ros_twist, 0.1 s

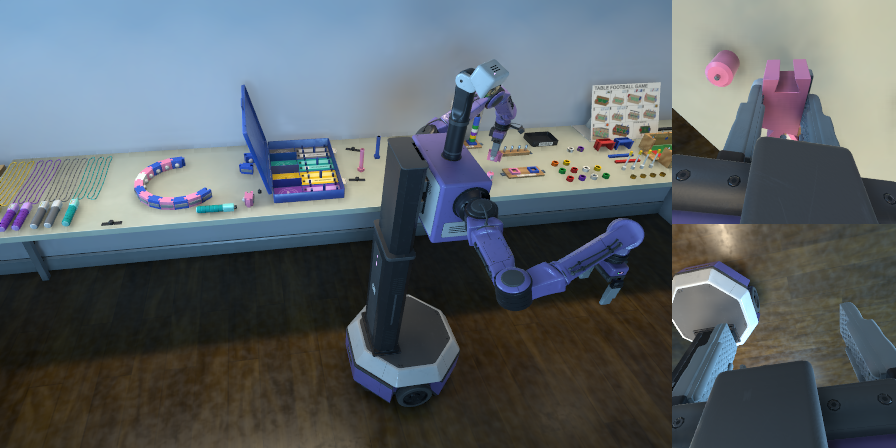R 350 -482 250, 0 0 -100, 0 -100 0, 94. L 523 504 120, 1 1 -100, 63 78 1, 34. Base. Camera -585 -1267 1234, 15 76 -63, 99 -17 3

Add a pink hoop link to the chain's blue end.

right_twist: {linear: {x: 0.000, y: 0.000, z: 0.000}, angular: {x: 0.00, y: 0.00, z: 0.00}}
right_gripper: {position: 0.094}
left_twist: {linear: {x: -0.012, y: -0.286, z: 0.008}, angular: {x: 0.02, y: 0.02, z: -1.06}}
left_gripper: {position: 0.000}
cmd_vel: {linear: {x: 0.000, y: 0.000}, angular: {z: 0.00}}
